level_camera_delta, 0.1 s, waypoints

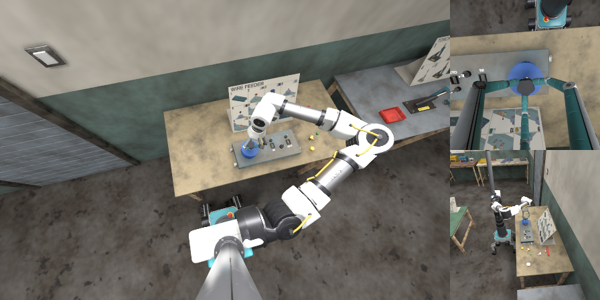R 143 831 348, 0 100 0, -94 0 34, 32, tips 0 -20 198, 20 13 198, -21 11 199. Base. Camera 976, 0 93 36, 100 0 0

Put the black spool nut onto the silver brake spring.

R500500501500499500488t500499500i501500500m499500500 B500500500
